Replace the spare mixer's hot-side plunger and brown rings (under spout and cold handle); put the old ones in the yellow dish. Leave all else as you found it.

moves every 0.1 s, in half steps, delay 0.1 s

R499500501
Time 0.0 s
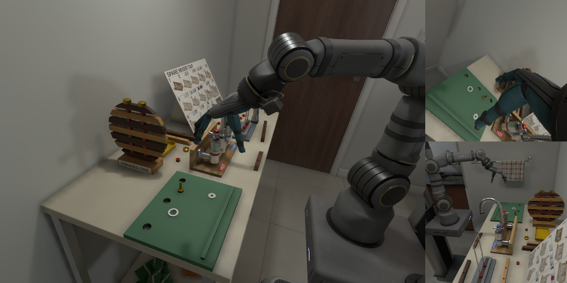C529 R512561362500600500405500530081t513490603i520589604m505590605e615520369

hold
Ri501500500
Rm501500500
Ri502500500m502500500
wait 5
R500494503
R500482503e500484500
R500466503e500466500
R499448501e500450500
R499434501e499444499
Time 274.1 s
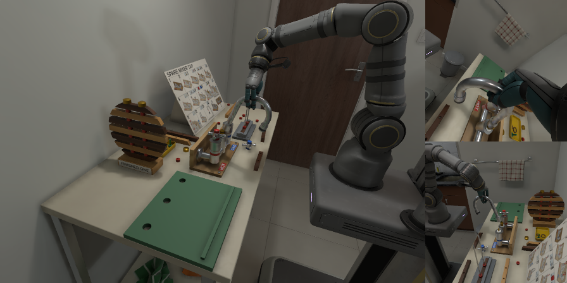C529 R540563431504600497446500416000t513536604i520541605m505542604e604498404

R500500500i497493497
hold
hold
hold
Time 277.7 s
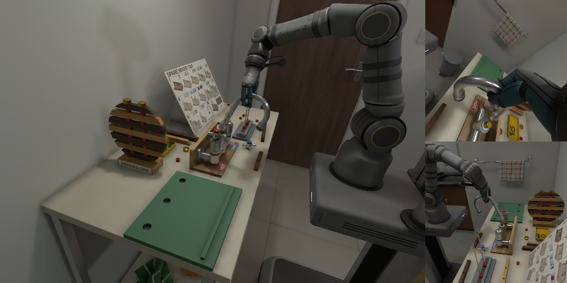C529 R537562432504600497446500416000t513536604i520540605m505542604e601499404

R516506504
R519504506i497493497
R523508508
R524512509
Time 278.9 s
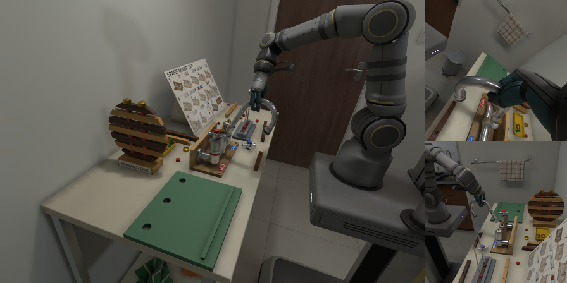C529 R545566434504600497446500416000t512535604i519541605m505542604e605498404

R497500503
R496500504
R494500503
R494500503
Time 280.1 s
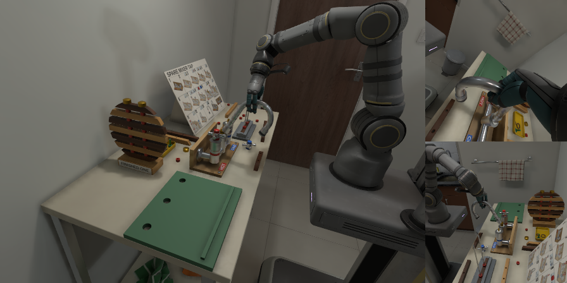C529 R542568435504600497446500416000t512535604i519540605m505542604e601499405

R486498506
R486496506
R486496506
R486496506
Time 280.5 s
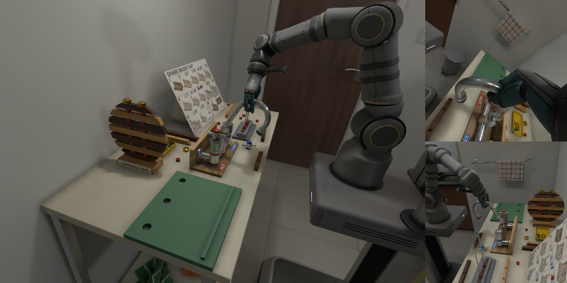C529 R540568436504600497446500416000t512536604i520540605m505542604e599500406

hold
hold
hold
hold
R486494503499500499500
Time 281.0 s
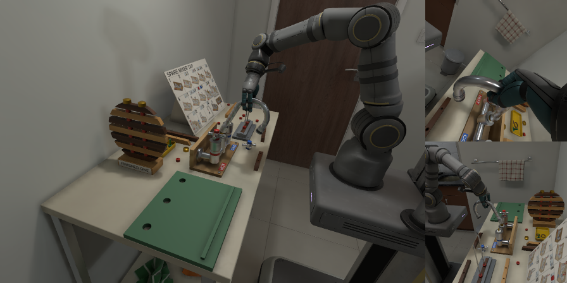C529 R539568436504600497446500416000t512536604i520540605m505542604e598500406

R473488508498500496500
R458484513498498493500i498493497
R450482516497498492500
R448484515497498492500i497493497
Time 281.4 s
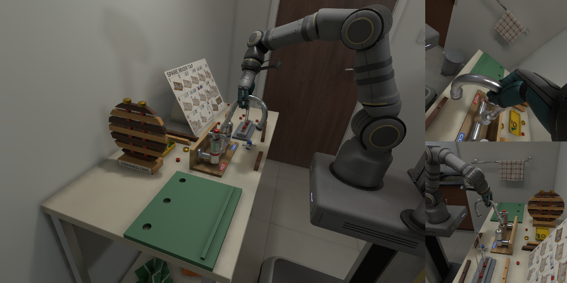C529 R534566438507600497447501415000t513536604i520540605m505542604e595501407

R451488515497498492500
R460496514
R469504513498498496500t503507498
R481512509
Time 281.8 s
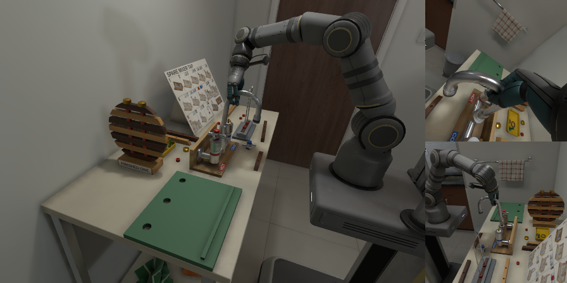C529 R526564440511599495448502415000t512536604i519540605m505542604e586507411

R490516505499500499500
R497514503
Rm500498499
hold
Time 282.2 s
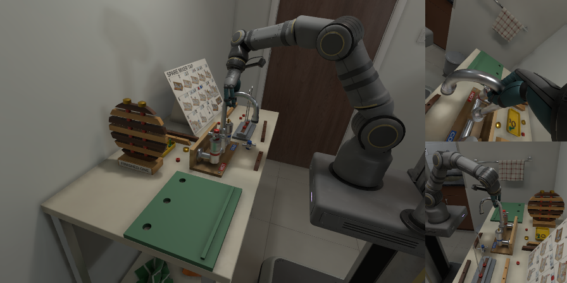C529 R525567441512599495448502415000t512535604i519540605m505542604e584508412

hold
R500500500
hold
R500500500t502504499i499496499m500499500
Rt500501500i500499500m500499500
Rt500499500i500501500m500501500
Rt500499500i500502500m500502500
Rt500498500i500503500m500503500
Rt501498499i501506501m500504500
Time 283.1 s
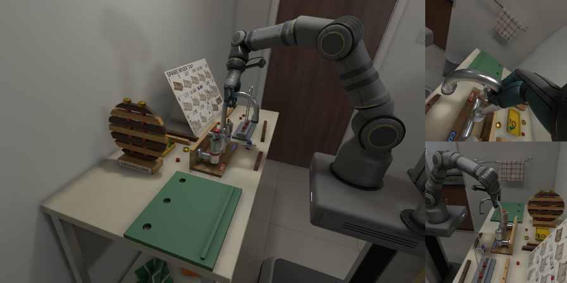C529 R525567440512599495448502415000t512533605i519540605m505543604e584508411

Rt501491500i501515500m500509501
Rt501484499i501521499m500515501
Rt501483500i500520499m500519501
Rt500489500m500513501
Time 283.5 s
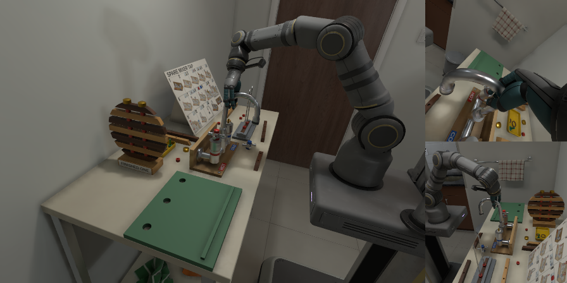C529 R525567440512599495448502415014t512525604i520551605m505552605e584508411

Rm500506500
hold
hold
hold
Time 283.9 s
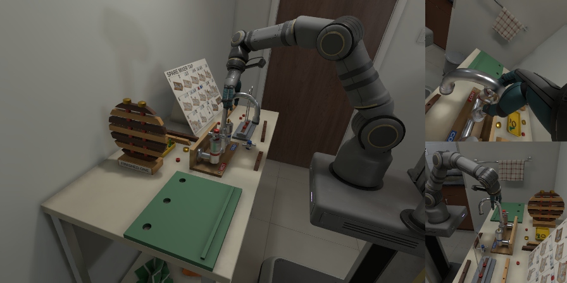C529 R525567440512599495448502415038t512514604i519564605m505564605e584508411

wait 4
R482496508503502506500
R453494522508508512500
R434494537504520517500e472526515
R436502549493536513500
R458510554478552504500
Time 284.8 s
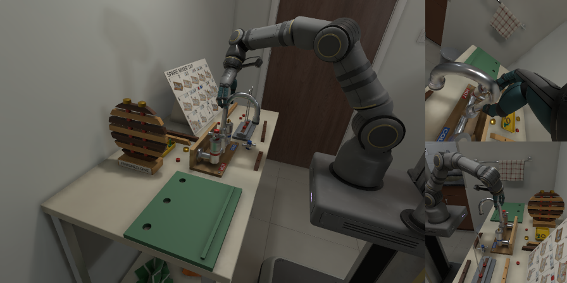C529 R518566444506600496442500418038t512514604i519564605m505564605e581512414

R484520556463562496500
R504526549454568491500
R513530542449572488500
R518532530447572487500
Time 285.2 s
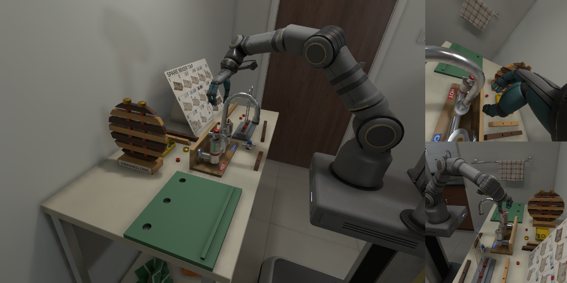C529 R515569452503597475418488444038t512514604i519564605m505564605e580515420

R521532522447572487500
R522534512446572485500
R523534502446572485500
R522534493447570484500
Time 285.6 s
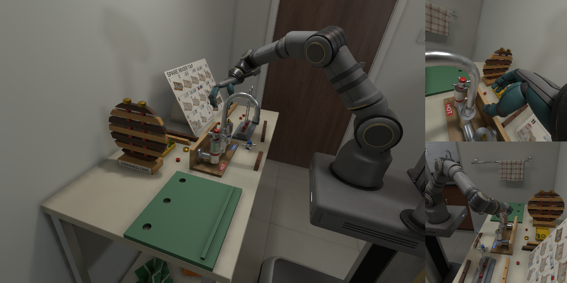C529 R517574454496587450403484480038t512514604i519564605m505564605e582514422

R524534489448570485500e519476479
R523532486453564486500
R521528486461554489500
R515520489471538493500
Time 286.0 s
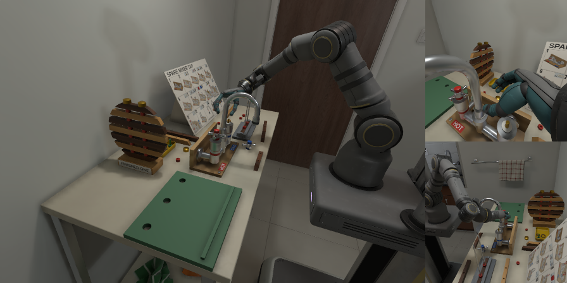C529 R520579452479570431403493523038t512514604i519564605m505564605e585511419

hold
hold
R500502500499502499500
hold
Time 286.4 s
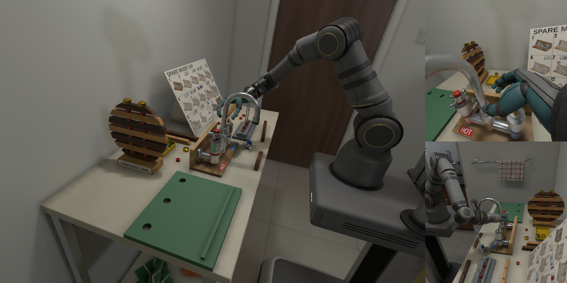C529 R522581451469561428408500540038t512514604i519564605m505564605e586509418

hold
R491514483t500503500i501498500m500498500
R486526468i500499500m500499500
R483532463t501512498i500495499m500495499
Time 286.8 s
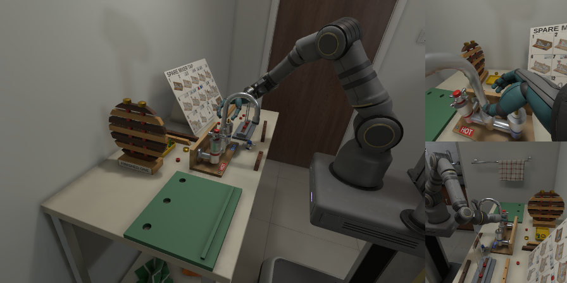C529 R521582450469562428408500540036t512515604i520563605m505563605e586509418

R486526468t500503500i500496500m500497500
R491516481t501508498i500496499m500496499
Rt500497501i500500501m500499501
Rt500504500i500499500m500498500
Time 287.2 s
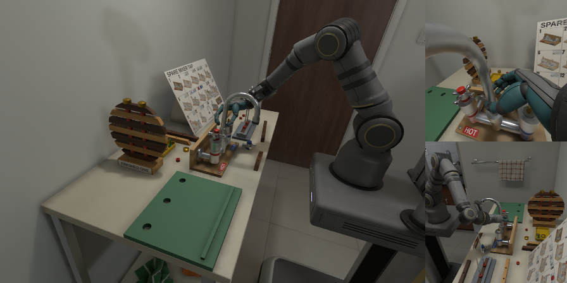C529 R519586445469562428408500540024t513523603i520559605m505559604e585509416

Rt501512497i499494499m500494498
Rt500497500i501500500m500501500
Rt500494501i500502501
Rt499491502
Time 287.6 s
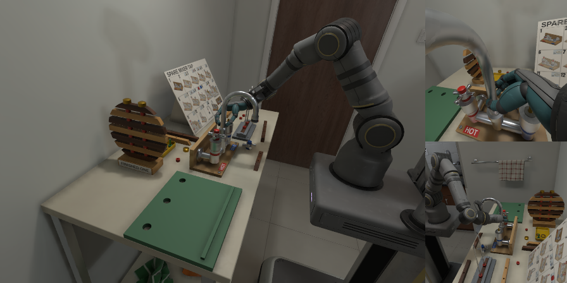C529 R519586444469562428408500540021t513524603i520557605m505557604e585509416

Rm500501501
Rt500499500
Rt500505500i500497500m500498500
Rt500507500i500494500m500495500
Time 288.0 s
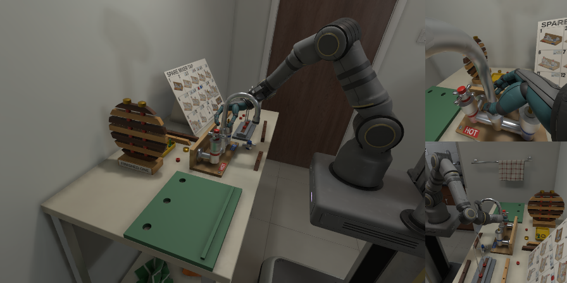C529 R519586445469562428408500540028t513519605i520559606m505559605e585509416

Ri500494500m500495500
Rt500506500i500493500m500495500
Rt500500499i500493500m500495500
Ri500493500m500495500
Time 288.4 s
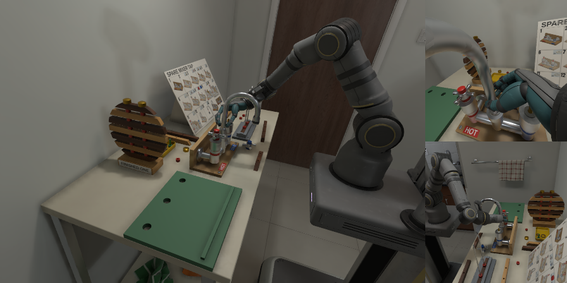C529 R519586444469562428408500540017t513524605i520552606m505554605e585509416

Ri500498499m500495499
Rt501515496i499493497m500495497
Rt503530489i498487494m500489494
Rt506540480i496481491m499483490
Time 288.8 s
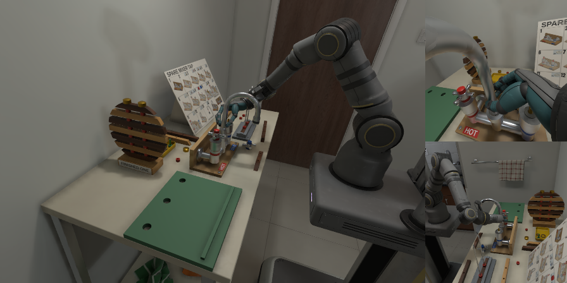C529 R519586445469562428408500540014t512524604i520549605m505552605e585509416

Rt506538480
R500506500i494481491m498481490
R500514500
R500522500t506535482i493483492m498482490
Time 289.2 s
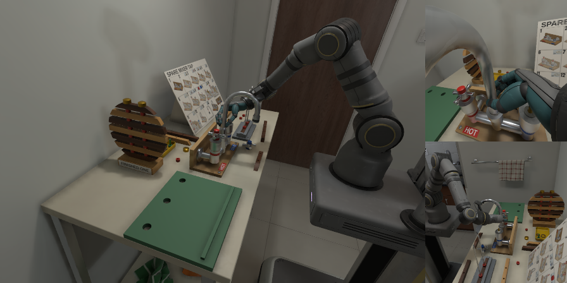C529 R519586445469562428408500540011t512526604i524547605m506552605e585509416

R500526500
R500526500t506535480i494480490m498481489
Rt504536480m497482491
hold
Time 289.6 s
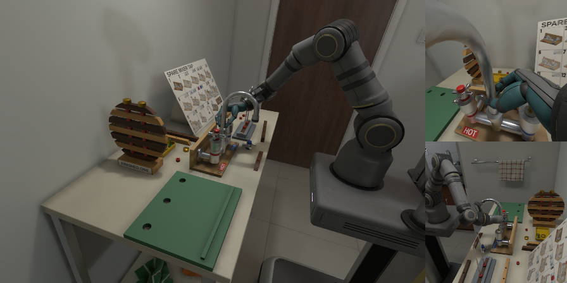C529 R519587445468561428408498539012t515527604i519550606m507552604e584510417

R500522500
hold
hold
R500520497
R500522497
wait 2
R500514497
R500506497
